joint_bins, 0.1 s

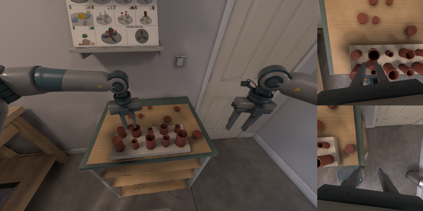R joints 101 79 -90 128 -82 97 -118, 428 -420 183, 0 0 -100, -21 -98 0, 62. L joints 103 31 -100 117 -82 82 -89, 519 100 152, 1 0 -100, 12 -99 0, 33. Torso joints 719. Base. Camera 140 -11 595, 77 -8 -64, -10 -99 0

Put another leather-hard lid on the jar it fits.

128 128 128 128 128 128 128 123 127 126 128 134 126 127 136 62 128 128 128 128
